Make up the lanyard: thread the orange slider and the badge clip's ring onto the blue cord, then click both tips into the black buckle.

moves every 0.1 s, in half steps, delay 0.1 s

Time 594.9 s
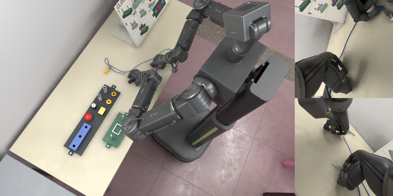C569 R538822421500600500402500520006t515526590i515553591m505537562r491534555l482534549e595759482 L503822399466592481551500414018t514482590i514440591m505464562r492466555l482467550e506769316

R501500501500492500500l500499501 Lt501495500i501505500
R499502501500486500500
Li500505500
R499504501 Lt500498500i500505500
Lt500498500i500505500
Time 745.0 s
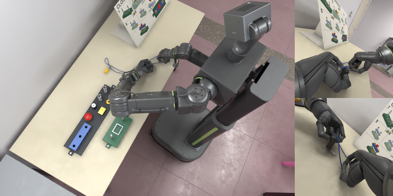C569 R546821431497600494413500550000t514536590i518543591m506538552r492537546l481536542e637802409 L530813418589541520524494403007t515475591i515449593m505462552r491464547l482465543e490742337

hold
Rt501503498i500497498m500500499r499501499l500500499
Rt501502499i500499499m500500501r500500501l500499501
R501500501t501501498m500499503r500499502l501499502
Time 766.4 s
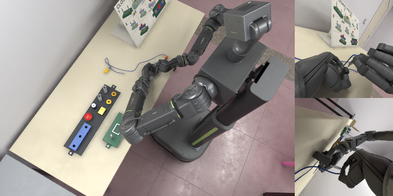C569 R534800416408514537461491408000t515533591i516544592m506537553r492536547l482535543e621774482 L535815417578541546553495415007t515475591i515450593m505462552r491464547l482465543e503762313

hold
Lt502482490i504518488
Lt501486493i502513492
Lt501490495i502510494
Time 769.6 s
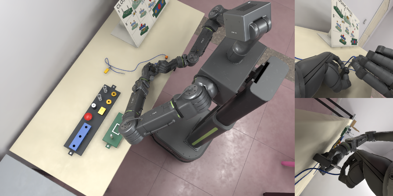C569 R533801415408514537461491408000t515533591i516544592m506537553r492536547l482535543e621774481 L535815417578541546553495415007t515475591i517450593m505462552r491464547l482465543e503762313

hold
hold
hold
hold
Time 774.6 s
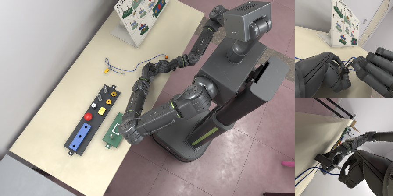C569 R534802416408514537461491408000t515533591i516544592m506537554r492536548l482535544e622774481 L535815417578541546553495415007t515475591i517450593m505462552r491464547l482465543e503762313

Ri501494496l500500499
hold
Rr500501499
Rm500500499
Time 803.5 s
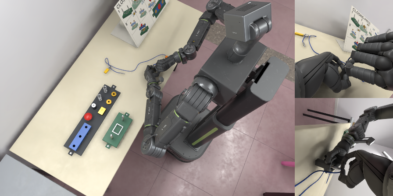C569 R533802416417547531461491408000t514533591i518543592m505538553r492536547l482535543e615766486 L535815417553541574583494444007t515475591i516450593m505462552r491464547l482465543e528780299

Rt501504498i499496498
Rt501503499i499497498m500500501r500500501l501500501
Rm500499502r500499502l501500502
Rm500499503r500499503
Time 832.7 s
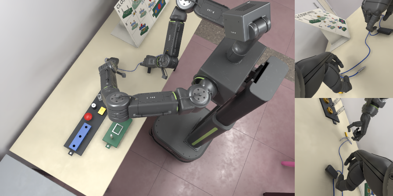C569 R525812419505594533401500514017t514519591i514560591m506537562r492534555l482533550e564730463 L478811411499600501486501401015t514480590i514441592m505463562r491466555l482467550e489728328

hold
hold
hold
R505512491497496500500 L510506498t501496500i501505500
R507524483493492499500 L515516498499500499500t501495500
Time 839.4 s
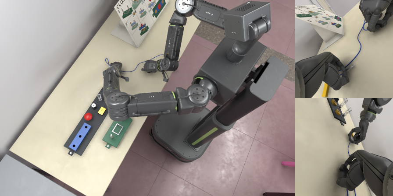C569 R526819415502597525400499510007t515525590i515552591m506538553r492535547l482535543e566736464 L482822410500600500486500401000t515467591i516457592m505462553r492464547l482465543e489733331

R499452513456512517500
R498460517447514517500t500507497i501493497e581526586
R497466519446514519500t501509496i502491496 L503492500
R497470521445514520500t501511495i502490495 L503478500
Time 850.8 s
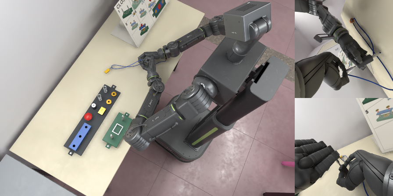C569 R515809417448529420416499554007t516525591i515551592m506538553r491537547l482535543e622784472 L514795419423521561442517421000t515467591i516457592m506463557r492465550l482466546e509768306

L503504500
L503504500
L503504500
Rt500510496i502490495 L503504500
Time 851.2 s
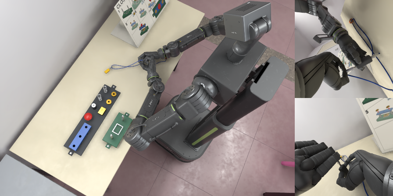C569 R515809417448529420416499554007t516525591i515551592m506538553r491537547l482535543e622784472 L514796419423521561442517421000t515467591i516457592m506463557r492465550l482466546e510768306

Rt500509496i501491495
hold
Li500504498
Lt500495497i500505497m500500499r500500499
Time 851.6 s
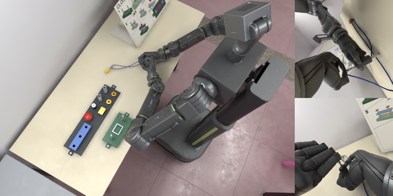C569 R515809417448529420416499554007t515525591i515551592m506538553r491537547l482535543e622784472 L514796419423521561442517421000t514467591i516457592m506463557r492465550l482466546e510768307

Li501505497l500499499
Lt501494497i501506497m500500498r500500498l500499498
Li501506496m500500498
Lm500500498r500499498
Lm500499498l500500499
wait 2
Lr499500499
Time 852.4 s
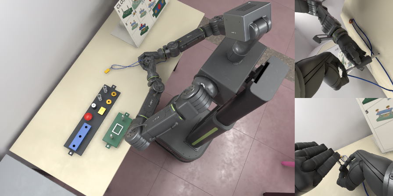C569 R515809417448529420416499554007t515525591i515551592m506538553r491537547l482535543e622784472 L514796419423521561442517421000t514467591i516457592m506462553r491464547l481465543e510768307

hold
hold
hold
hold
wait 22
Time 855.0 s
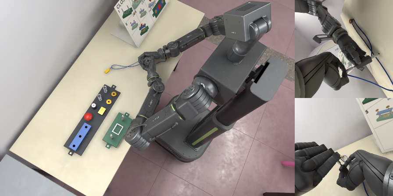C569 R515809417448529420416499554007t515525591i515551592m506538553r491537547l482535543e622784472 L514796419423521561442517421000t514467591i516457592m506462553r491464547l481465543e510768307

hold
hold
hold
hold
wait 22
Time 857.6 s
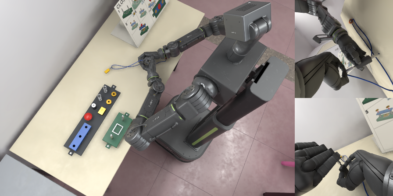C569 R515809417448529420416499554007t515525591i515551592m506538553r491537547l482535543e622784472 L514796419423521561442517421000t514467591i516457592m506462553r491464547l481465543e510768307

hold
hold
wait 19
L501498499
L501496499
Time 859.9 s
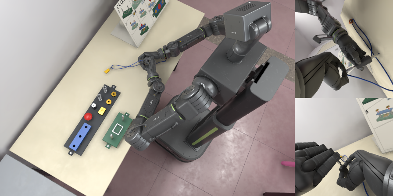C569 R515809417448529420416499554007t515525591i515551592m506538553r491537547l482535543e622784472 L514796419423521561442517421000t514467591i516457592m506462553r491464547l481465543e510768307

hold
L501496499i501505497
L501496499t501496498i501504498m500501501r500500501
Li501503498m500501502r500501502l501500501
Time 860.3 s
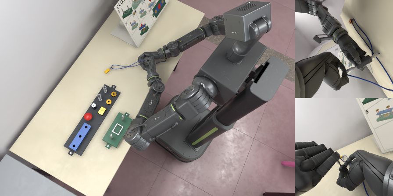C569 R515809417448529420416499554007t515525591i515551592m506538553r491537547l482535543e622784473 L514796418423521561442517421000t514467591i516457592m506462553r491464547l481465543e510768306

Lm500501503l501501502
Lt500497498r500501502
Lm500500502r500500502
Ll500500501
hold
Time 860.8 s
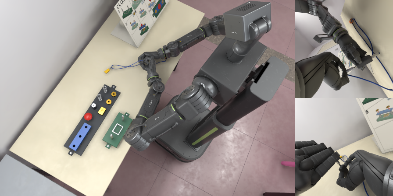C569 R515809417448529420416499554007t515525591i515551592m506538553r491537547l482535543e622784473 L514796418423521561442517421000t515467591i516457592m506463556r491465550l482466545e510768306

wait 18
L504498498
L505498497
hold
hold
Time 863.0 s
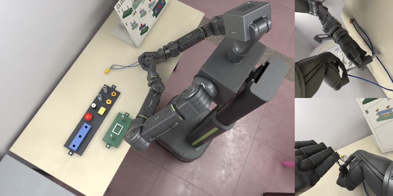C569 R515809417448529420416499554007t515525591i515551592m506538553r491537547l482535543e622784473 L514796418423521561442517421000t515467591i516457592m506463557r491465551l482466546e510768306

hold
L503500500
L503502500
L503504500
L501504499
L500504500
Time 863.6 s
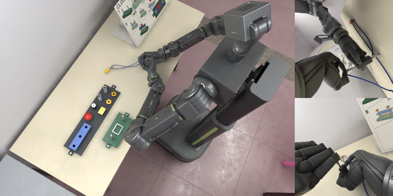C569 R515809417448529420416499554007t515525591i515551592m506538553r491537547l482535543e622784473 L515796418423521561442517421000t515467591i516457592m506463557r491465551l482466546e510768306

hold
Lt500496498i500504498
L503502500
Lt501495497i501505497m500500499r500500499l501500499
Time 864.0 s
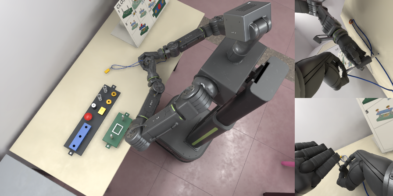C569 R515809417448529420416499554007t515525591i515551592m506538553r491537547l482535543e622784472 L514796418423521561442517421000t514467591i516457592m506463557r491465551l482466546e510768306

Lt501494497m500500498r500500498
Li501506496l500499498
Rt501510495 Lt501494497m500500498r500499498
Rt501509496 Lm500499498
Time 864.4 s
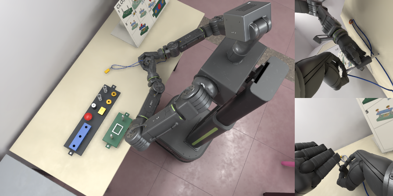C569 R515809417448529420416499554007t515525591i515551592m506538553r491537547l482535543e622784472 L514796418423521561442517421000t514467590i516456592m506463555r491465549l482466544e510768306

hold
Lr500500499l500500499
L503498500
L503496500
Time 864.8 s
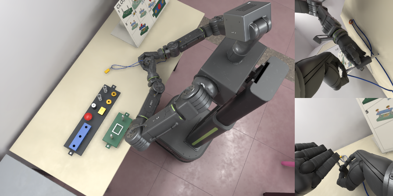C569 R515809417448529420416499554007t515525591i515551592m506538553r491537547l482535543e622784472 L514796418423521561442517421000t514467590i516456592m506462553r491464547l481465543e510768306

L503494500
L503494500
Lt501496498i501505498
L503496503t501497498i501503498m500501501r500500501l501500501
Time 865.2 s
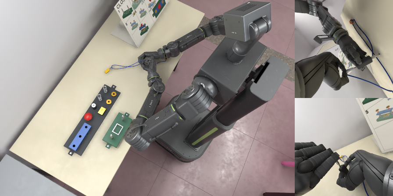C569 R515809417448529420416499554007t515525591i515551592m506538553r491537547l482535543e622784473 L515796418423521561442517421000t514467591i516457592m506462553r491464547l481465543e510768306

Lm500501502r500500502l501501502
Lm500501503r500501503
Ll500501502
Lt500497499
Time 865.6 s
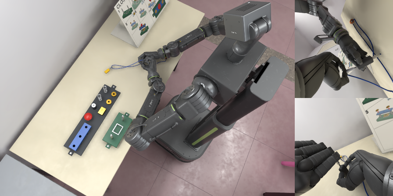C569 R515809417448529420416499554007t515525591i515551591m506538553r491537547l482535543e622784473 L515796419423521561442517421000t515467590i516457592m506463556r492465550l482466545e510768306

Lm500500501
hold
hold
hold
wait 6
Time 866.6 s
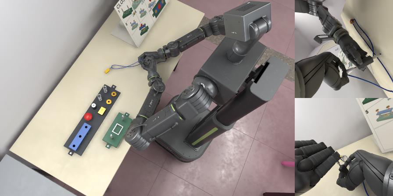C569 R515809417448529420416499554007t515525591i515551591m506538553r491537547l482535543e622784473 L515796419423521561442517421000t514467591i516456592m506463557r492465550l482467546e510768306

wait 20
L503498500
hold
L503500500
hold
L501502501
L501504501
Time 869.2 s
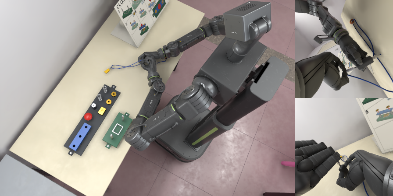C569 R515809417448529420416499554007t515525591i515551591m506538553r491537547l482535543e622784473 L515796419423521561442517421000t514467591i516456592m506463557r492465550l482467546e510768307

L503504500
L503504500
L501504499
hold
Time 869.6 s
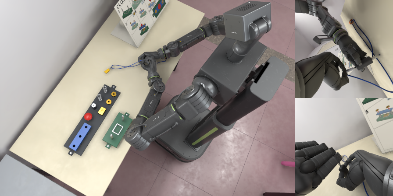C569 R515809417448529420416499554007t515525591i515551592m506538553r491537547l482535543e622784472 L515796419423521561442517421000t514467591i516456592m506463557r492465550l482467546e510769307

L501502499t501496498i500504498
hold
Lt501495497i501505497m500500499r500500499l501499499
Li501506497m500500498r500499498
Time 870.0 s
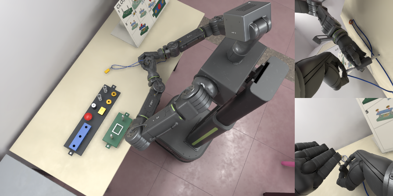C569 R515809417448529420416499554007t515525591i515551592m506538553r491537547l482535543e622784472 L515797419423521561442517421000t514467591i516456592m506463557r492465550l482467546e510769307

Lt501494497l500499498
Lm500500498r500499498
Li501506496m500499498
hold
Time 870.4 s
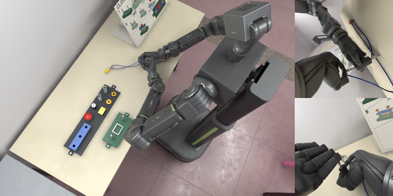C569 R515809417448529420416499554007t515525591i515551592m506538553r491537547l482535543e622784472 L515797419423521561442517421000t514467591i516457592m506463554r492464548l482465543e510769307

hold
hold
hold
Ll500499499
hold
hold
Lm500500499
Lr500500499
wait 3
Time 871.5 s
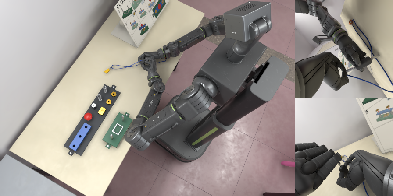C569 R515809417448529420416499554007t515525591i515551592m506538553r491537547l482535543e622784472 L515797419423521561442517421000t514467591i516457592m506462552r492464547l481464542e510769307

hold
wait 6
L503500500495502493500
L500500500489502488500
L500500500486504482500
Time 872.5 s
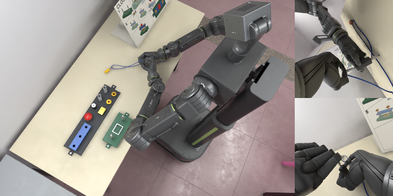C569 R515809417448529420416499554007t515525591i515551592m506538553r491537547l482535543e622784472 L515797419424523561442518421000t514467591i516457592m506462552r492464547l481464542e510769307

L500500500485504481500
L500500500485506478500
L500500500486504480500
L500500500491504486500
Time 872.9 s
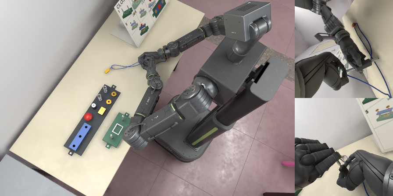C569 R515809417448529420416499554007t515525591i515551592m506538553r491537547l482535543e622784472 L514797419430538560442517421000t514467590i516457592m506462552r492464547l481464542e506764307

hold
hold
hold
hold
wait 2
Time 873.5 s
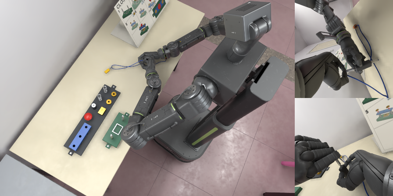C569 R515809417448529420416499554007t515525591i515551592m506538553r491537547l482535543e622784472 L514797419431542560442518421000t514467590i516457592m506462552r492464547l481464542e506763307

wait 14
L501502499499500499500
L500502500494502495500t502491495i502509494m500500501
L500504500489502488500t502490495i502510494
Rt500511495i502490495 L500504500486504482500t502490494
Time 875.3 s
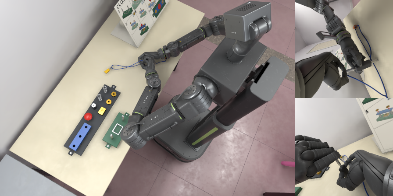C569 R515809417448529420416499554007t515525591i515551592m506538553r491537547l482535543e622784472 L514797419432544559442517421000t514466590i516457592m506462553r492464547l481464542e505762307

Rt500510495i502491495 L500504500486504480500
Rt501512494i502489494 L499504499485504478500
Rt501514493i502488493 L499504499485504481500m500500499
Rt502516492i503486492 L500504497488504487500
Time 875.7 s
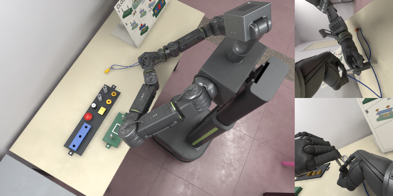C569 R515809417448529420416499554007t514525591i515551592m506538553r491537547l482535543e622784472 L514798419440558556442517420000t514466590i516456592m506462553r492464547l481464542e502757309

Rt502517490i503485490 L501504499
Rt503519489i504483489
hold
hold
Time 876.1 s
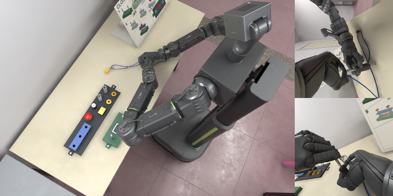C569 R515809417448529420416499554007t514525591i515551592m506538553r491537547l482535543e622784472 L514798419443561555442517420000t514466590i516456592m506462552r492464547l481464542e501755309

hold
hold
L501506499
L501508499
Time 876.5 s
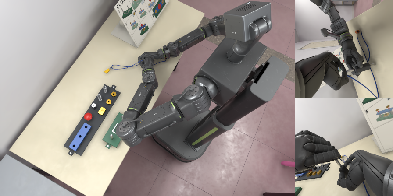C569 R515809417448529420416499554007t514525591i515551592m506538553r491537547l482535543e622784472 L514798419443561555442517421000t514466590i516456592m506462552r492464547l481464542e501755309

L500510500
L500510500
L501512499
hold
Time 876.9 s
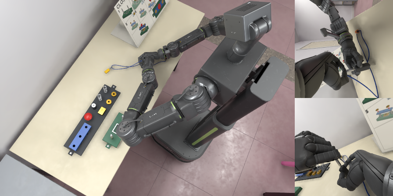C569 R515809417448529420416499554007t514525591i515551592m506538553r491537547l482535543e622784472 L514799419443561555442517421000t514466590i516456592m506462552r492464547l481464542e501755309

hold
L501510499
hold
hold
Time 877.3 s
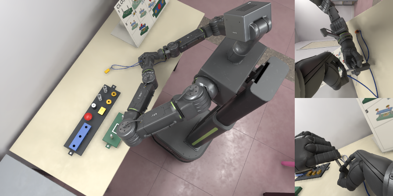C569 R515809417448529420416499554007t513525591i515551592m506538553r491537547l482535543e623784472 L514799419443561555442517421000t514466590i516456592m506462552r492464547l481464542e501755309

hold
L501510499500500500500
hold
R500496503
R499496504
hold
L503510500
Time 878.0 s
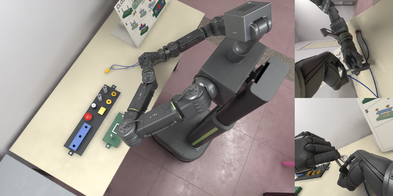C569 R515809417448529420416499554007t514525591i515551592m506538553r491537547l482535543e622784472 L514799419443561555442517421000t514466590i516456592m506462552r492464547l481464542e501756309

hold
R501498501 L503508500
hold
L501510499
hold
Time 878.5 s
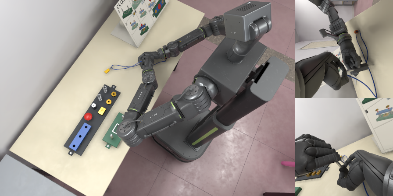C569 R515809417448529420416499554007t514525591i515551592m506538553r491537547l482535543e622784472 L514800419443561555442517421000t514466590i516456592m506462552r492464547l481464542e501756309

hold
hold
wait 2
L501504501
L500502500
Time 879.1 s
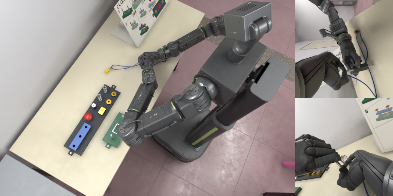C569 R515809417448529420416499554007t514525591i515551592m506538553r491537547l482535543e622784472 L514800418443561555442517421000t514466590i516456592m506462552r492464547l481464542e501756309

L500498500
L501496499
L503494500
Rt504519489 L503492500
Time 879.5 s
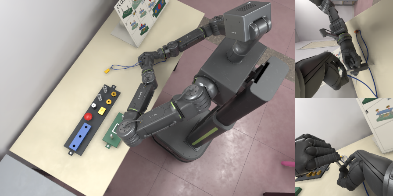C569 R515809417448529420416499554007t515525591i515551592m506538553r491537547l482535543e622784472 L514799418443561555442517420000t514466590i516457592m506462552r492464547l481464542e501756309

Rt503518490i503485490
Rt502515492i503487492 Lt501493496i501507495
R503500500t500510495i501492496m500500499 Lt501495498i501505497
Rt500509495 Lm500500501l501501501
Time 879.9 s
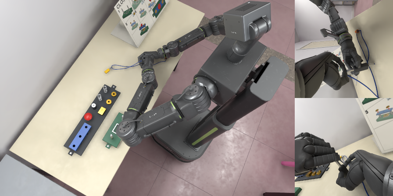C569 R515809417448529420416499554007t516525591i515551592m506538553r491537547l482535543e622784473 L514798419443561555442517421000t516467591i518457592m506462552r492464547l481464542e501755309

Rt501511494i502491495 Lt500495497r500500501
Rt500509496i501492496
Lt500494496i500506496
Rm500500501
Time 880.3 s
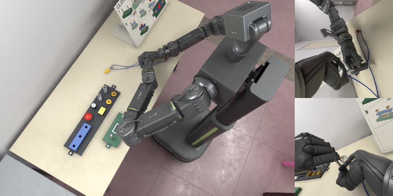C569 R515809417448529420416499554007t516525591i515551592m506538552r491537547l482535543e622783473 L514799419443561555442517421000t514467591i516457592m506462553r492464548l482465543e501755309

Rt500511495i502491495 Lt501493496i501507496
Rt500514493i502488493 Lt501495497i501505497m500500501
Rt501516492i503487492 Lt501502499i500496499m499500503r500500501l501501502
Rt501518491i503485491 Lt500511499i498487499m500502506r500502506l501501505
Rt501519489i504484489 Lt500514501i498484500m500501504r500501504l500501504
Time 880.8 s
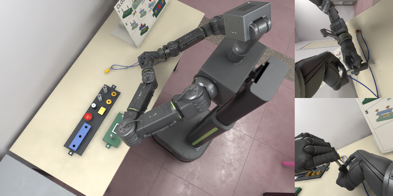C569 R515809417448529420416499554007t516525591i515551592m506538553r491537547l482535543e622783473 L514799419443561555442517421000t514467591i516456592m506462554r492464548l482466544e501755309

Rt500515492i503487492
Rt499510496i501492496m500500499 Lt499506500m500500504r500500502l500500501
Rt499509496 Ll500500501
Lt500501499l500500501
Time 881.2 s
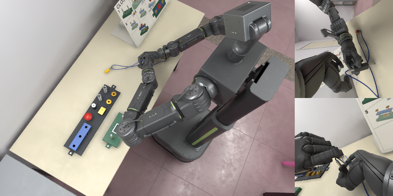C569 R515809417448529420416499554007t516525591i515551592m506538553r491537547l482535543e622783473 L514798419443561555442517421016t514480591i514441592m506464559r492466552l482467548e501755309

Lr500500502l500500501
Ll500500501
L505494497
L511482491l500500501
L517468483500498497500
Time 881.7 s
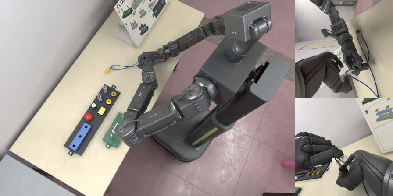C569 R515809417448529420416499554007t516525591i515551592m506538552r491537547l482535543e622783473 L514798418443561555442517421016t514481590i514440592m506464562r492466555l482467549e501755308

L523456475498496493500
R501492499504498498500 L520454472495492485500
R503478497515496495500 L513464477491488474500
R505472497531492490500 L505476483488484465500
